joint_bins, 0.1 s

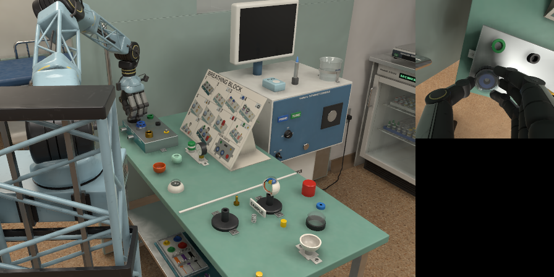R joints -15 63 -34 70 36 57 114, 894 -36 89, 0 0 -100, -74 -67 0, 47, tips 0 -31 176, 30 26 176, 0 39 178, -30 23 176. Torso joints 618. Base. Camera -779 -287 790, 89 -5 -45, -5 -100 0

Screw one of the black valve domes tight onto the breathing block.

124 130 120 128 134 130 162 54 128 128 128 128 128 128 128 128 128 128 128 128 128 128 128 128
